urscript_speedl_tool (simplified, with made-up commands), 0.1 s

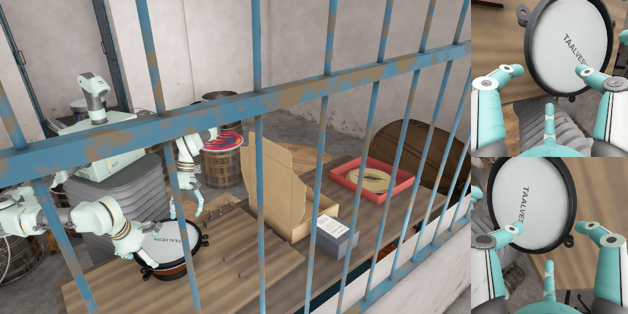R -311 650 654, 16 91 39, -35 42 -84, 91, tips 0 -54 146, 47 27 147, -47 26 147. L -233 651 841, -16 91 -39, -34 -42 -84, 92, tips 0 54 147, 47 -27 147, -47 -27 146. Base. Camera 822, -3 46 89, 100 6 0

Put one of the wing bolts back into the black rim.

right: speedl(in_tool([0.008, -0.024, -0.041, -0.10, 0.01, 0.23]), a=5)
right: rq_move(90)
right: set_thumb([0.000, 0.000, 0.000])
right: set_index([0.000, 0.000, 0.000])
right: set_middle([0.000, 0.000, 0.000])
left: speedl(in_tool([0.004, -0.031, -0.029, 0.06, 0.01, -0.48]), a=5)
left: rq_move(92)
left: set_thumb([0.000, -0.017, -0.001])
left: set_index([-0.024, 0.014, 0.000])
left: set_middle([0.017, 0.017, 0.000])
set_base([0.000, 0.000, 0.00])
